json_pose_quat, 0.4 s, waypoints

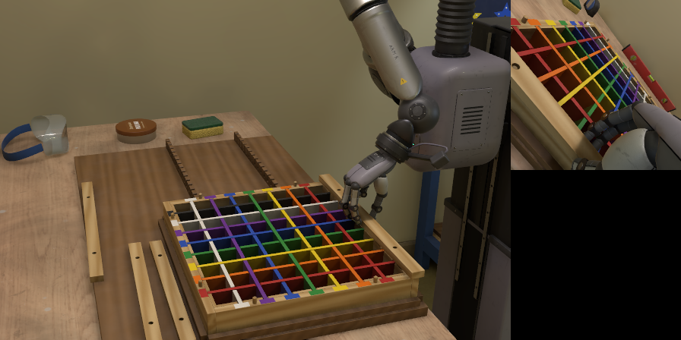R 268 126 79, 0 0 -100, 100 3 0, 17, tips 13 23 104, 21 52 105, 5 52 106, -8 30 52. Base. Camera 753 1100 636, -26 -88 -40, -96 28 0
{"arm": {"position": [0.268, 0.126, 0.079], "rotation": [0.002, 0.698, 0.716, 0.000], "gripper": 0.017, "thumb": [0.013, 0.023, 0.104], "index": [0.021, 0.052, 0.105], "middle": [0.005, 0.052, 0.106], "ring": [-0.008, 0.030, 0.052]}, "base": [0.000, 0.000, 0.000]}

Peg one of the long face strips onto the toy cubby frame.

{"arm": {"position": [0.268, 0.126, 0.077], "gripper": 0.020, "thumb": [0.013, 0.020, 0.104], "index": [0.021, 0.055, 0.106], "middle": [0.005, 0.054, 0.106]}}
